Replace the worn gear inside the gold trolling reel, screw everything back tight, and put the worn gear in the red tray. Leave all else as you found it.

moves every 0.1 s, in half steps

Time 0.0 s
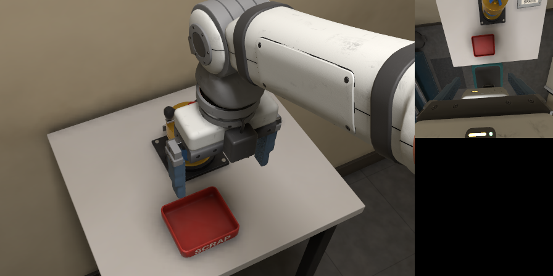C550 R507631342500600500590500543110e552545266

R500500500500500500460
R498502514500524500460
R493506539500562500460
R486512573500586500460
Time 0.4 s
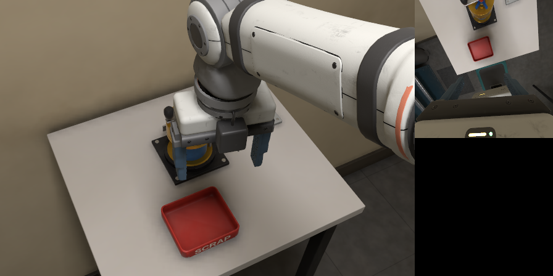C550 R507631346500600500597500523092e550545269

R479516603500592500460
R476520621500594500460
R477522626500594500460
R477520624503594499467
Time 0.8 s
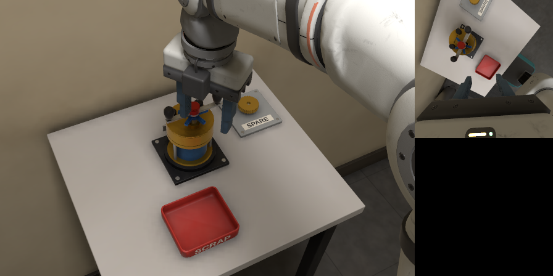C550 R502635373500600499585499448052e540548291

R476520623503592499500
R480516603502592501500
R486512573502594501500
R493504539502570501500
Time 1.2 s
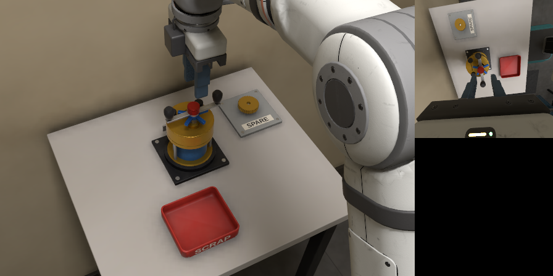C550 R498639393500600499533499406032e533556310

R498500514502532501500
hold
hold
hold
hold
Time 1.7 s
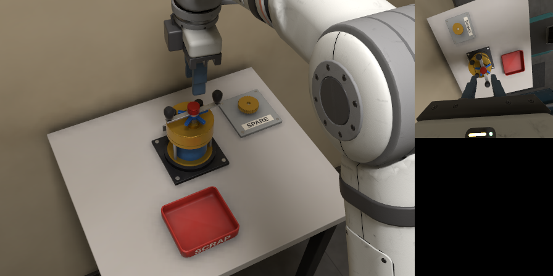C550 R498639394500600500526500404032e533557312

R498506499
R498514499500508500500
R500522500500546500500
R499526502500588500500
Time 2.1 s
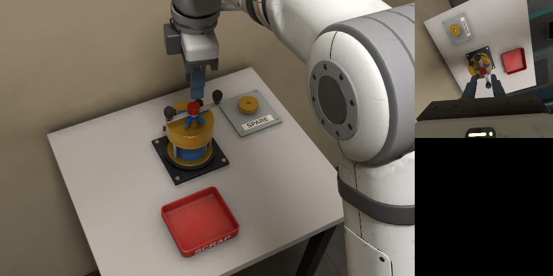C550 R498641394500600500513500401032e533557312

R499530502500608500500
R497530501500612500500
R500526500500614500500
R500524500500606500500
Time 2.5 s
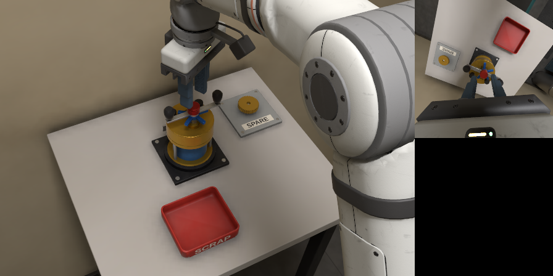C550 R497648394500600500436500423032e532559314

R500526500500566500500
R500528500500524500500
R500524500
R500518500501500498468
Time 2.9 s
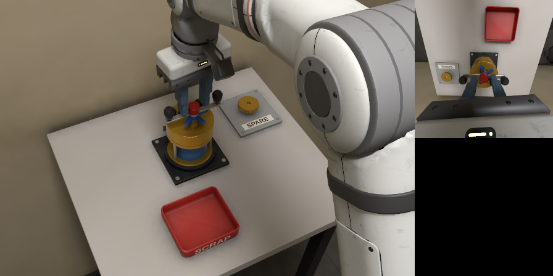C550 R497653394500600500416500446032e531560316

R500510500
hold
hold
hold
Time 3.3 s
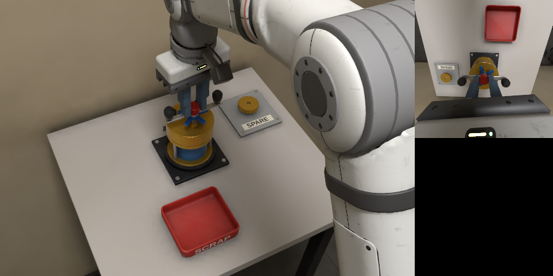C550 R497654394501600500416500445021e531560316

hold
R500500500499452502500
R500500500499406502500
R500500500500388500500
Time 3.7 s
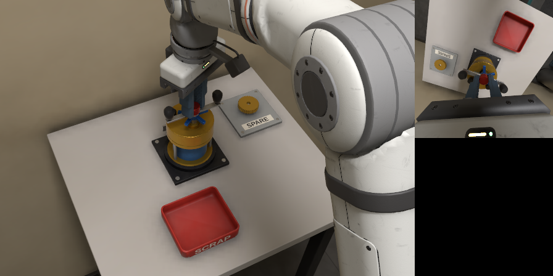C550 R497654394500600500447500415021e531560316

R500500500500386500500
R500500500500386500500
R500500500500386500500
R500498500500386500500
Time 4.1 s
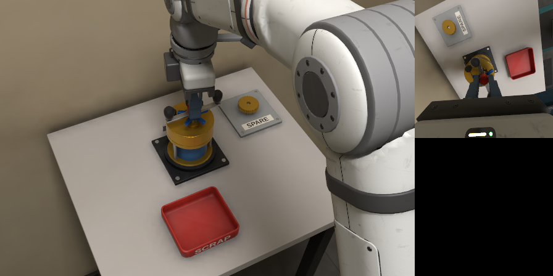C550 R497654394500600500529500404021e531560316

R502498501500386500500
R502498501500386500500
R502498501498386499500
R499498502498386499500
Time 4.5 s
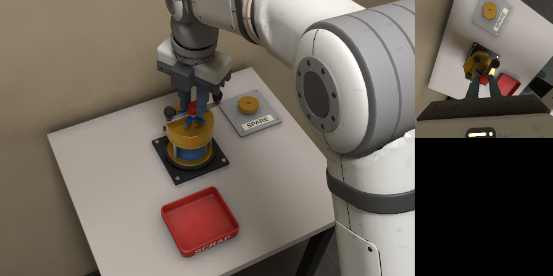C550 R497654394500600500586500449021e531560316

R499498502500386500500
R499498502500386500500
R499498502500386500500
R499498502500386500500
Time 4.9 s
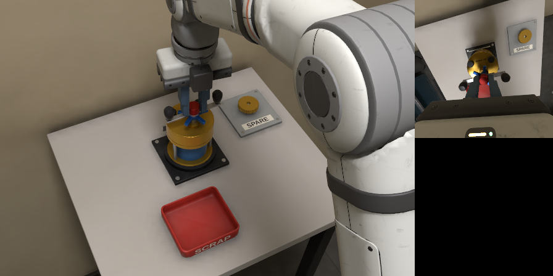C550 R497654394500600500591500541021e531560316

R499498502500386500500
R499498502500386500500
R499498502500386500500
R499498502500386500500
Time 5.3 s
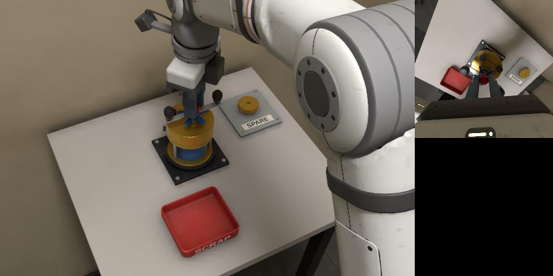C550 R498654394500600500540500592021e531560316

R497498501500386500500
R497498501500386500500
R498498499500386500500
R498498499500386500500
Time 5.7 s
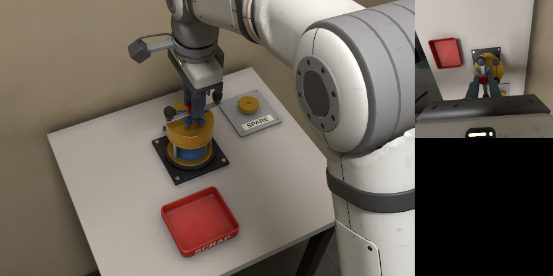C550 R498654394500600500448500586021e531560316

R498498499500386500500
R498498499500384500500
R498498499500386500500
R498498499500386500500
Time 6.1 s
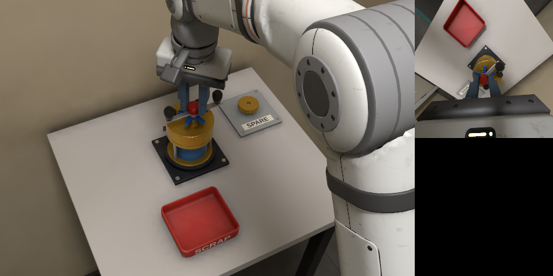C550 R497654394500600500404500528021e531560316

R500498500500394500500
R500498500500432500500
R500498500500474500511
hold
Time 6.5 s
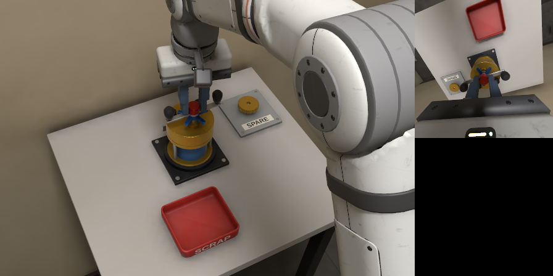C550 R497654394500600500403500476021e531560316

hold
hold
R501500498500508500500
R501500498500548500500
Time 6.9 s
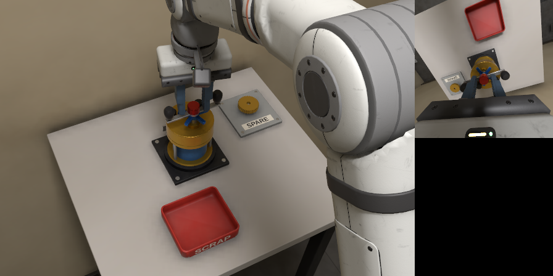C550 R497654394500600500401500483032e531560316

R500500500500590500500
R500500500500610500500
R500500500500612500500
R500500500500612500500
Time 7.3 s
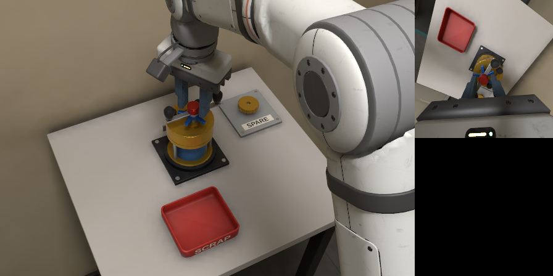C550 R497654394500600500419500559032e531560316

R500500500500614500500
R500500500500614500500
R500500500500612500500
R500500500500612500500
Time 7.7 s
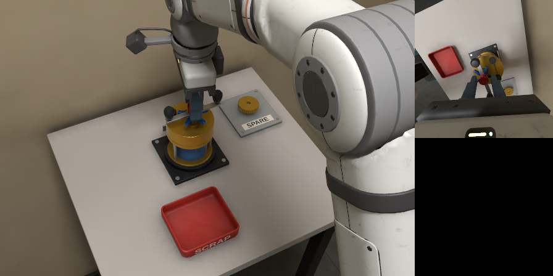C550 R497654394500600500490500599032e531560316

R500500500500614500500
R501500498500614500500
R501500498500614500500
R500500500500612500500
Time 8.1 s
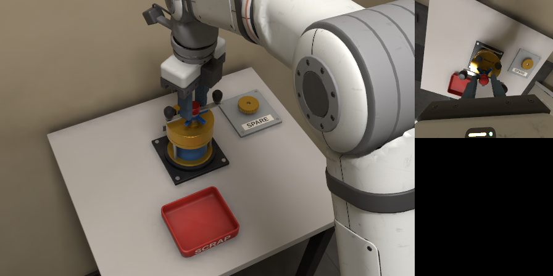C550 R497654394500600500568500573032e531560316

R500500500500612500500
R500500500500614500500
R500498500502614501500
R500498500502612501500
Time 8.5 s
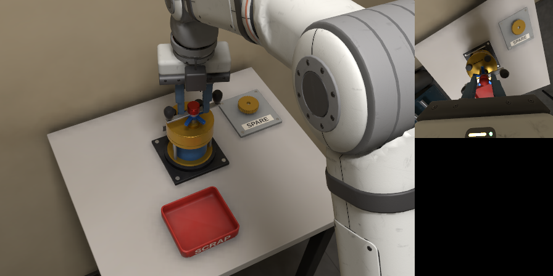C550 R497654394500600501600500498032e531560316

R500500500500610500500
R500500500500592500500
R500500500500568500468
R501498498500536500500
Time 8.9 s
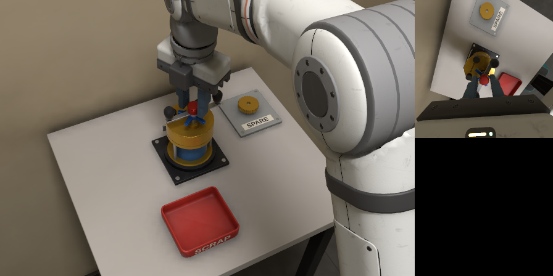C550 R497654394500600500581500442024e531560316

R500500500500512500500
hold
R500500500500492500500
R500500500500450500500
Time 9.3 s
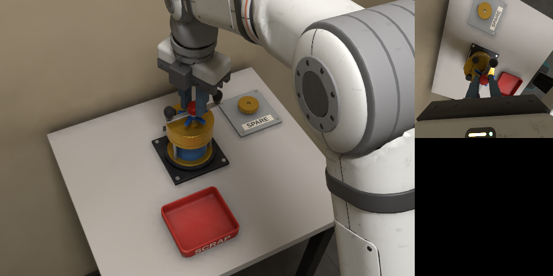C550 R497654394500600500581500442021e531560316

R500500500500406500500
R500500500499384502500
R500500500499380502500
R500500500500380500500
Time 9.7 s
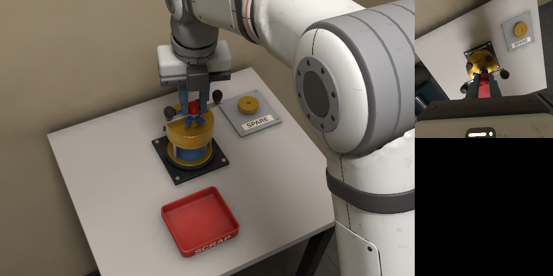C550 R497654394500600500599500516021e531560316

R500500500500380500500
R500500500500380500500
R500500500500380500500
R500500500500380500500
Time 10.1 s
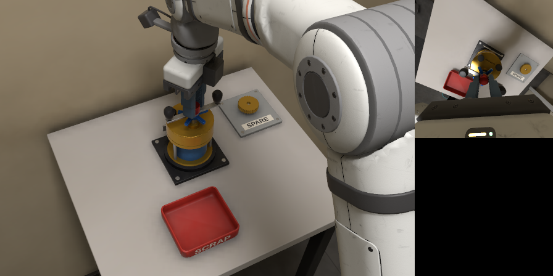C550 R497654394500600500540500592021e531560316

R500500500498380499500
R500500500498380499500
R500500500500380500500
R500500500500380500500
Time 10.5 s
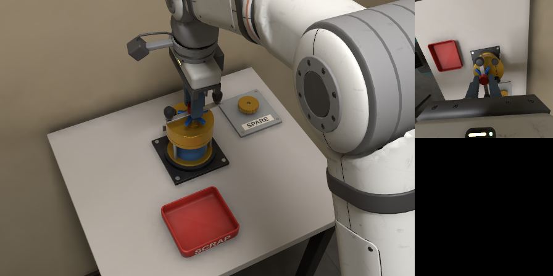C550 R497654394500600500454500589021e531560316

R500500500498380499500
R500500500498380499500
R500500500498380499500
R500500500500380500500
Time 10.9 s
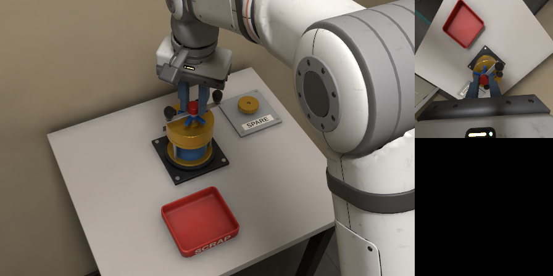C550 R497654394500600500405500530021e531560316

R500500500500388500500
R500500500500430500500
R500500500500474500500
hold
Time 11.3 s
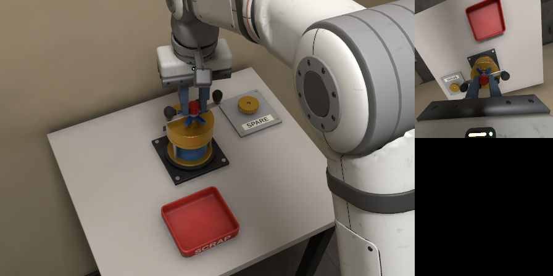C550 R497654394500600500403500477021e531560316

hold
R500500500500500500511
hold
hold
hold
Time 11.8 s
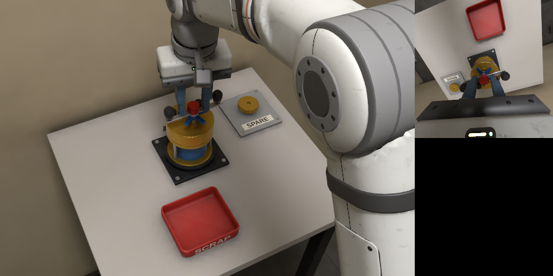C550 R497654394500600500403500477032e531560316

R500500500500508500500
R500500500500550500500
R500498500500594500500
R500498500500616500500
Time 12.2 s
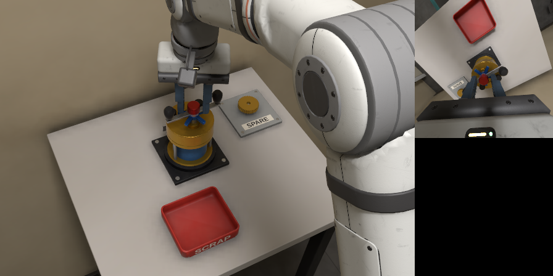C550 R497654394500600500401500512032e531560316

R500500500500620500500
R500500500500620500500
R500500500500618500500
R500498500500620500500
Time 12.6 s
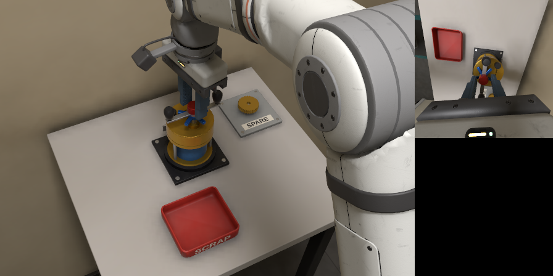C550 R497654394500600500447500585032e531560316

R500500500500620500500
R501500498500620500500
R501500498500620500500
R500498500500620500500
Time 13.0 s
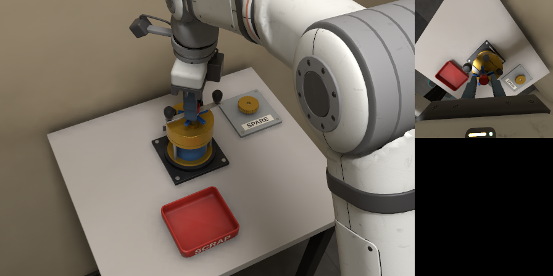C550 R497654394500600500533500594032e531560316

R500500500500620500500
R500500500500620500500
R500500500500618500500
R500500500500618500500
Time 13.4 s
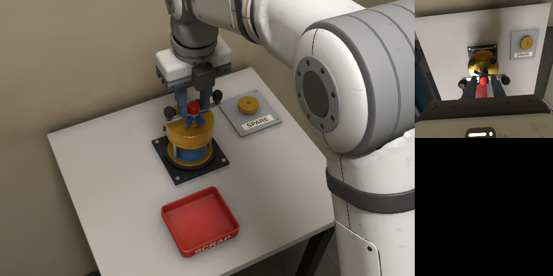C550 R497654394500600500594500534032e531560316

R500500500500620500500
R500498500500620500500
R500498500502620501500
R500500500502620501500
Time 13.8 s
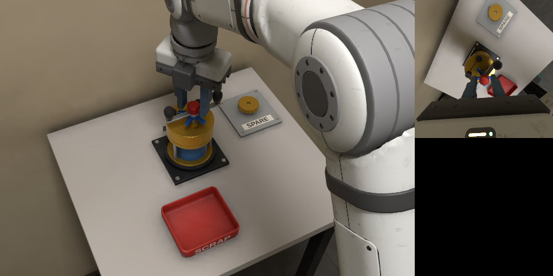C550 R497654394500600500586500448032e531560316

R501500498500616500500
R500500500500596500500
R500500500500568500468
R500500500500536500500
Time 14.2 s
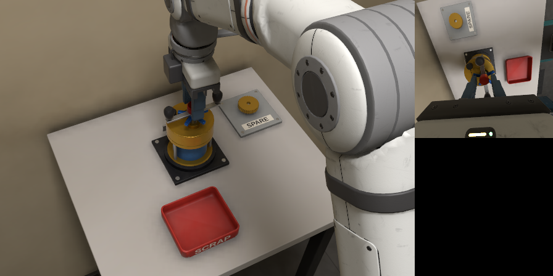C550 R497654394500600500532500405032e531560316

hold
R500498500500502500500
R500498500
hold
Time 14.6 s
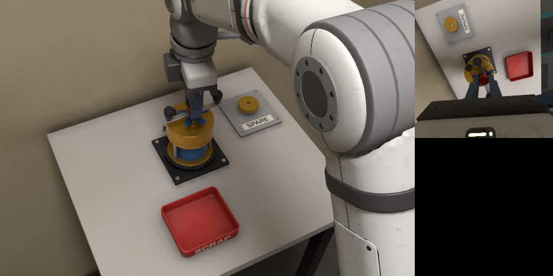C550 R497654394500600500526500403021e531560316

R500498500502492501500
R500498500502452501500
R500498500500410500500
R500498500500390500500
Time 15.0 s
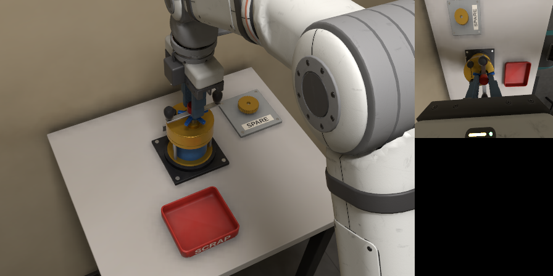C550 R497654394500600500557500418021e531560316

R500498500500386500500
R500498500500386500500
R500498500500386500500
R499498502500386500500
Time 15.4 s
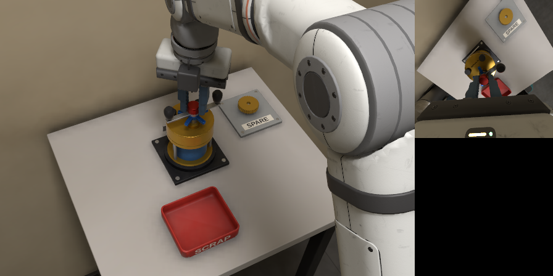C550 R497654394500600500599500488021e531560316

R499498502498386499500
R499498502498386499500
R499498502500386500500
R499498502500386500500
